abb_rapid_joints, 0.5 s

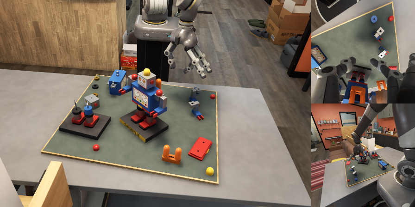R joints -18 14 0 118 -17 54 -54, 502 132 208, 4 -3 -100, 51 86 0, 40, tips 0 -33 176, 30 125 157, 0 31 178, -30 125 157. Torso joints 787. Base. Camera 1499 43 752, -80 -1 -60, -4 100 5
MoveAbsJ [-17.7,14.4,0.1,117.5,-17.2,54.2,-53.8], vmax, fine, tool0;
g_MoveTo 40.4;
Set_thumb [0.0,-32.9,175.5];
Set_index [30.3,124.9,156.6];
Set_middle [0.0,30.8,177.7];
Set_ring [-30.3,124.7,156.8];
Set_torso [787.3];
Set_base [0.0,0.0,0.0];

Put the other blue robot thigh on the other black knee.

MoveAbsJ [-27.6,20.7,2.3,124.7,-12.9,40.0,-41.5], vmax, fine, tool0;
g_MoveTo 40.6;
Set_thumb [0.0,-33.5,175.4];
Set_index [30.3,125.7,156.2];
Set_middle [0.0,30.9,177.7];
Set_ring [-30.3,124.2,157.3];
Set_torso [788.3];
Set_base [-0.1,0.0,0.0];
